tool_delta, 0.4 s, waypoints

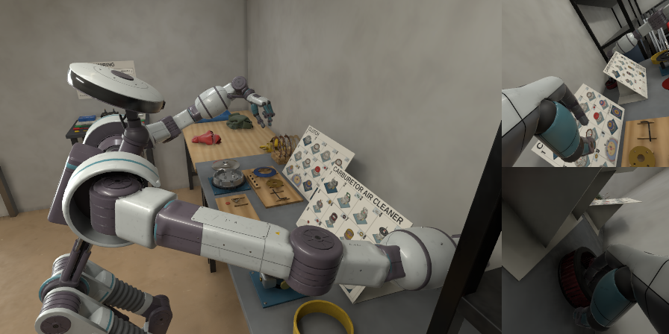R 570 736 776, 34 91 25, -33 -13 93, 39, tips 22 28 153, 33 88 155, 9 87 154. L 73 465 1487, 29 92 -26, -69 39 61, 12, tips 22 -35 153, 23 -81 155, 9 -54 92. Base. Camera 774, 0 43 90, 100 1 0

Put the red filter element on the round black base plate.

R500500500500500500485t500508500i500491500m500491500 L500500500500500500501t500500500i500500500m500500500 B500500500
